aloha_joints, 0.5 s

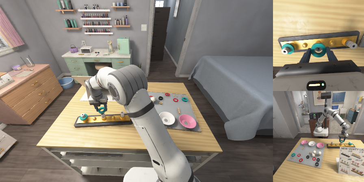R joints -45 36 87 0 57 39, 486 419 948, 0 -1 -100, 10 -100 1, 52. Torso joints 471. Base. Camera 9 153 1514, 78 2 -63, 3 -100 0
[-0.780, 0.636, 1.510, -0.006, 1.002, 0.685, 0.47, 0.471, 0.000, 0.000, 0.000]

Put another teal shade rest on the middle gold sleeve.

[-0.790, 0.674, 1.570, -0.006, 0.906, 0.696, 0.43, 0.471, 0.000, 0.000, 0.000]
